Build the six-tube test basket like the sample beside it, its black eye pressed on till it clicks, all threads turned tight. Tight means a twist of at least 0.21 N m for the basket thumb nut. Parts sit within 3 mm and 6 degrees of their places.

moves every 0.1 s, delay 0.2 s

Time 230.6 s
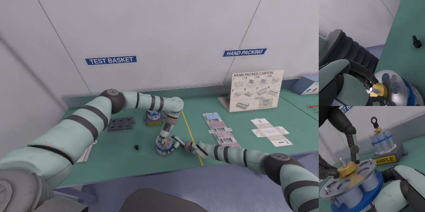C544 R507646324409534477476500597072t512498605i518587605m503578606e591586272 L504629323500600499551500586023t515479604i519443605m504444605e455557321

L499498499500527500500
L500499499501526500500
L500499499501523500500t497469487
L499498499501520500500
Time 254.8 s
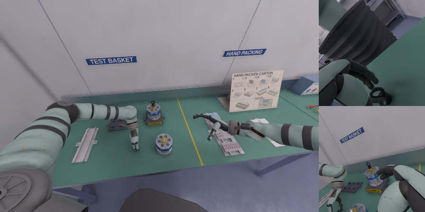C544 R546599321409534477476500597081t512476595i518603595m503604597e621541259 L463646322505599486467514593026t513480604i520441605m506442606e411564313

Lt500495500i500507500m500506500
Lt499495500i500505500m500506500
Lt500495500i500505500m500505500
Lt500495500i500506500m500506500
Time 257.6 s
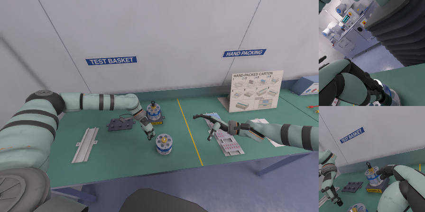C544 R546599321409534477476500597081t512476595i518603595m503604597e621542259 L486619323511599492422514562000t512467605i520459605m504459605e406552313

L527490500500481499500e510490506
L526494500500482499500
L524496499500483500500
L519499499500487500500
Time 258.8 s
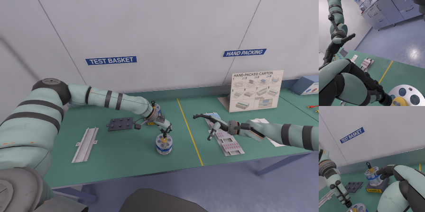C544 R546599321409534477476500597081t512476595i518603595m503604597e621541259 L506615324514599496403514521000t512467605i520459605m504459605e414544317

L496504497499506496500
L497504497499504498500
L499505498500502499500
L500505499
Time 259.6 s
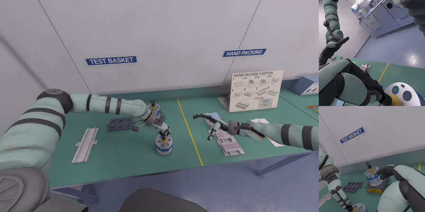C544 R546599321409534477476500597081t512476595i518603595m503604597e621541259 L505619323519598495407520530000t512467605i520459605m504459605e411552315

hold
L499501499
L499504499
L500505499
L499508499
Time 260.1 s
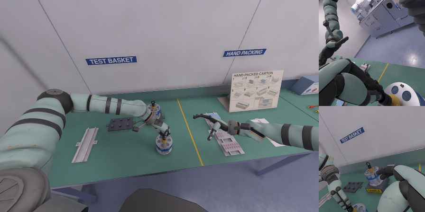C544 R546599321409534477476500597081t512476595i518603595m503604597e621541259 L505620323519598495407520530000t511467605i520459605m504459605e411553315

L499510499
L500511499i498505497m501508496
hold
hold
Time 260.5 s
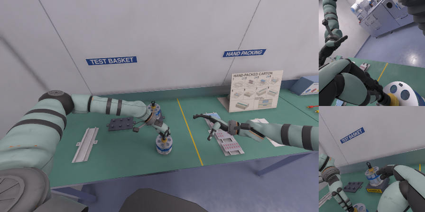C543 R546599322409534477476500597081t512476595i518603595m503604597e621542260 L505621324519598495407520530000t511467604i520459605m504458605e412554316

hold
L499511499
L499512499
hold
L500512499
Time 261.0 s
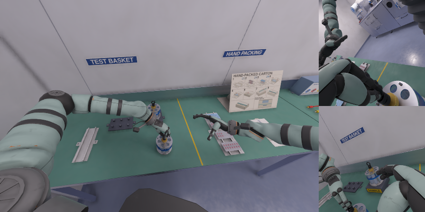C543 R546599322409534477476500597081t512476595i518603595m503604597e621542260 L505621324519598495407520530000t511466604i520458605m507459605e412554316

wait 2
L500509499
L500506499
L500503499
L499500498e500499500
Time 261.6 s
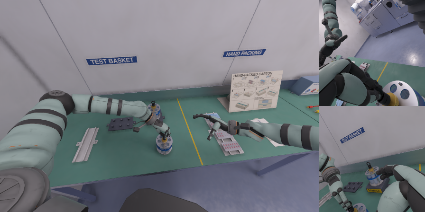C543 R546599322409534477476500597081t512476595i518603595m503604597e621542260 L505621324519598495407520530000t511466604i520458605m507459605e412554317

L499497498e499496500
L499495499
L499495499
hold
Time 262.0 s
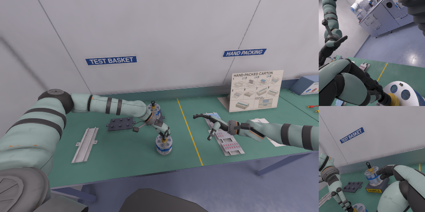C544 R546599322409534477476500597081t512476595i518603595m503604597e621541259 L505621323519598495407520530000t511467604i519459605m507459605e412553315

L500496498
hold
hold
hold
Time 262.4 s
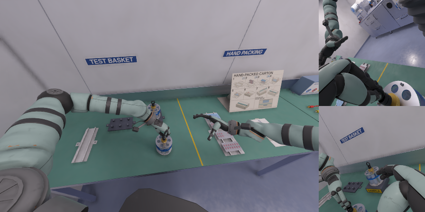C544 R546599321409534477476500597081t512476595i518603595m503604597e621541258 L505620323519598495407520530000t511467605i519460605m506459605e411552315

hold
hold
L500498498
L500500499
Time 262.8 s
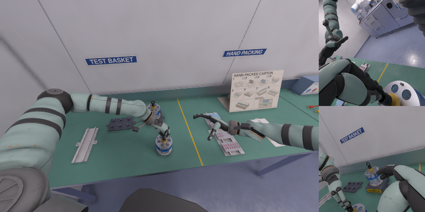C544 R546599321409534477476500597081t512476595i518603595m503604597e621541258 L505620323519598495407520530000t511467605i519460605m506459605e411552315

L499500499t502485494i499504498
L499501499
hold
Lt503486495
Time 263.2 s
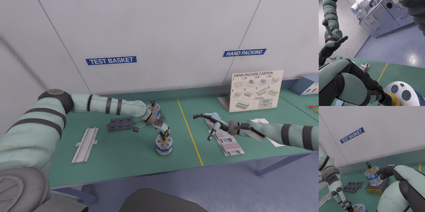C544 R546599321409534477476500597081t512476595i518603595m503604597e621541259 L505621323519598495407520530000t511467605i519460605m506459605e412553316

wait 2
Lt502493497i499502499m499503498
Lt500499500i500499500m500501500
Lt500501500m500499500
Lt500502500i500498501m500498500
Lt500502500i500497501m500497500
Lt500503500i500496501m500497500
Lt501510500i500487501m500490499
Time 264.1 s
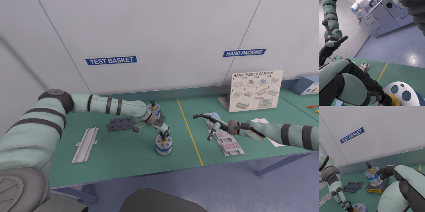C544 R546599321409534477476500597081t512476595i518603595m503604597e621541259 L505621323519598495407520530000t511468604i519459605m507458606e412553316

Lt502518500i500484501m500486500
Lt502520499i500487499m499486500
Lt501509500i501491499m499492500
Lt500499500i501496499
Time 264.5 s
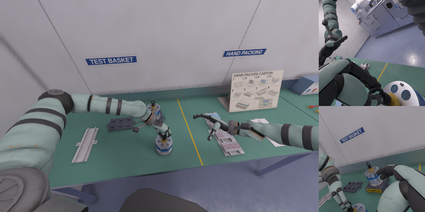C544 R546599321409534477476500597081t512476595i518603595m503604597e621541259 L505621323519598495407520530015t512476604i519449607m507449605e412553315

Lt500495501
hold
hold
hold
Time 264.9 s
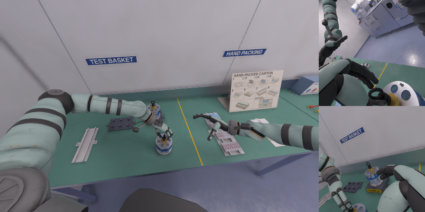C544 R546599321409534477476500597081t512476595i518603595m503604597e621541259 L505621323519598495407520530030t513483604i520441605m506441605e412553315

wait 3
L500495499
L500490499
L499484499
L499480499
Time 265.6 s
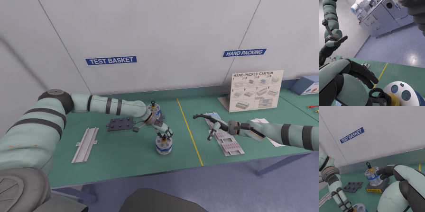C544 R546599321409534477476500597081t512476595i518603595m503604597e621541259 L505620323519598495407520530028t513481605i520441605m506441605e412553315

L495475499
L488469498
L477466497e479478488
L467466496e471478481
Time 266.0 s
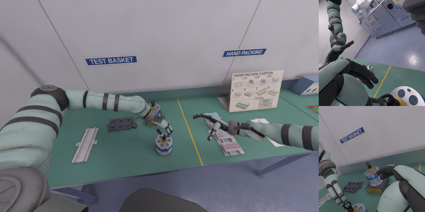C544 R546599321409534477476500597081t512476595i518603595m503604597e621541259 L504612323519598495407520530028t513481605i520441605m506441605e409548315

L462469496e469483477
L463472497e473484477
L470478497
L479484498
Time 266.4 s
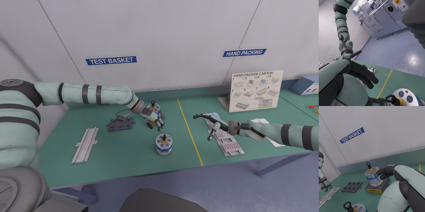C544 R546599321409534477476500597081t512476595i518603595m503604597e621541259 L491598322519598495407520530028t513481605i520441605m506441605e397538307

L488490498
hold
hold
hold
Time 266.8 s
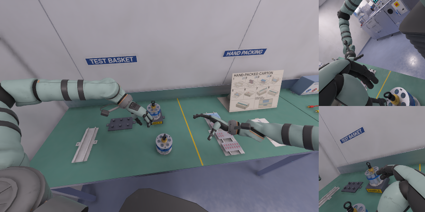C544 R546598321409534477476500597081t512476595i518603595m503604597e621541259 L481591322519598495407520530028t513481605i520441605m506441605e390534300

hold
hold
hold
hold
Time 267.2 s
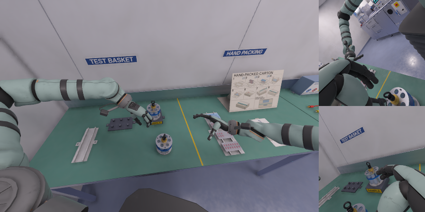C544 R546598321409534477476500597081t512476595i518603595m503604597e621541259 L481591321519598495407520530028t513481605i520441605m506441605e390534299

hold
hold
hold
hold
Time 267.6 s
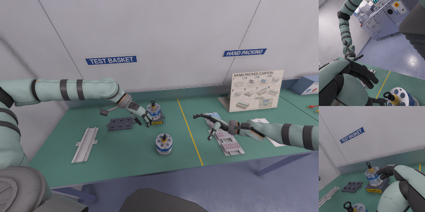C544 R546598321409534477476500597081t512476595i518603595m503604597e621541259 L481591321519598495407520530028t513481605i520441605m506441605e390534299

done
